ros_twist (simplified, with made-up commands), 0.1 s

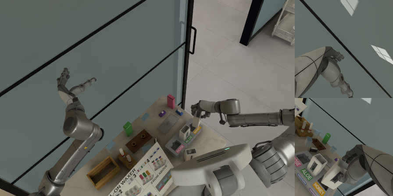R 547 -303 196, 21 17 -96, 75 60 28, 35, tips 14 24 134, 26 75 136, 7 76 135, -11 47 60. L 662 223 729, 71 -70 -9, -70 -71 -1, 104, tips 9 10 133, 25 -112 135, 7 -113 135, -11 -113 131. Base. Camera -34 181 1438, 55 -18 -82, -41 -91 -8

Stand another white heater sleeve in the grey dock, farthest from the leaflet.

right_twist: {linear: {x: 0.023, y: 0.040, z: -0.079}, angular: {x: 0.00, y: 0.02, z: -0.66}}
right_gripper: {position: 0.020}
right_thumb: {thumb_x: 0.000, thumb_y: 0.000, thumb_z: 0.000}
right_index: {index_x: 0.000, index_y: 0.000, index_z: 0.000}
right_middle: {middle_x: 0.000, middle_y: 0.000, middle_z: 0.000}
right_ring: {ring_x: 0.000, ring_y: 0.000, ring_z: 0.000}
left_twist: {linear: {x: 0.000, y: 0.000, z: 0.000}, angular: {x: 0.00, y: 0.00, z: 0.00}}
left_gripper: {position: 0.104}
left_thumb: {thumb_x: 0.000, thumb_y: 0.000, thumb_z: 0.000}
left_index: {index_x: 0.000, index_y: 0.000, index_z: 0.000}
left_middle: {middle_x: 0.000, middle_y: 0.000, middle_z: 0.000}
left_ring: {ring_x: 0.000, ring_y: 0.000, ring_z: 0.000}
cmd_vel: {linear: {x: 0.000, y: 0.000}, angular: {z: 0.00}}
